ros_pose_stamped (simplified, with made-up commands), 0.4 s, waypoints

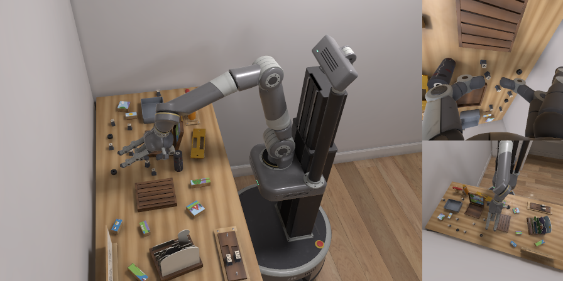R 609 25 123, 27 -14 -95, 96 14 25, 28, tips 0 -27 158, 30 125 157, 0 24 160, -30 124 157. Base. Camera 613 1255 1433, -14 -69 -71, -98 19 1
pose: {position: {x: 0.6086, y: 0.0254, z: 0.1233}, orientation: {x: 0.654, y: 0.741, z: 0.038, w: 0.149}}
gripper: {position: 0.0281}
thumb: {thumb_x: 0.0000, thumb_y: -0.0270, thumb_z: 0.1578}
index: {index_x: 0.0303, index_y: 0.1249, index_z: 0.1567}
middle: {middle_x: 0.0000, middle_y: 0.0244, middle_z: 0.1599}
ring: {ring_x: -0.0303, ring_y: 0.1245, ring_z: 0.1571}
base: {forward: 0.0000, left: 0.0000, turn_left: 0.000}

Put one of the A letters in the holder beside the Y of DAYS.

pose: {position: {x: 0.6107, y: 0.0040, z: 0.0837}, orientation: {x: 0.709, y: 0.695, z: -0.083, w: 0.087}}
gripper: {position: 0.0286}
thumb: {thumb_x: 0.0000, thumb_y: -0.0274, thumb_z: 0.1575}
index: {index_x: 0.0303, index_y: 0.1243, index_z: 0.1564}
middle: {middle_x: 0.0000, middle_y: 0.0245, middle_z: 0.1598}
ring: {ring_x: -0.0303, ring_y: 0.1236, ring_z: 0.1577}
